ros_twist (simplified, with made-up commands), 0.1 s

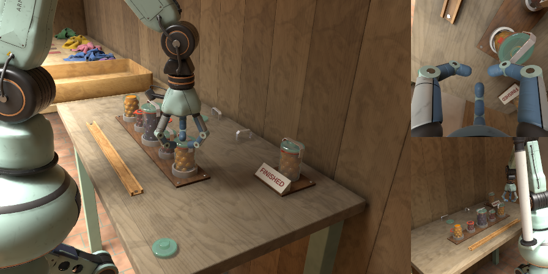R 285 -165 126, 1 1 -100, 100 4 1, 31, tips 0 -24 133, 21 12 132, -20 11 132. Base. Camera -39 -840 491, 45 79 -42, 87 -49 2

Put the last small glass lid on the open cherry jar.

twist: {linear: {x: -0.120, y: -0.170, z: -0.064}, angular: {x: -0.03, y: -0.01, z: 0.12}}
gripper: {position: 0.031}
thumb: {thumb_x: 0.000, thumb_y: 0.000, thumb_z: 0.000}
index: {index_x: 0.000, index_y: 0.000, index_z: 0.000}
middle: {middle_x: 0.000, middle_y: 0.000, middle_z: 0.000}
cmd_vel: {linear: {x: 0.000, y: 0.000}, angular: {z: 0.00}}
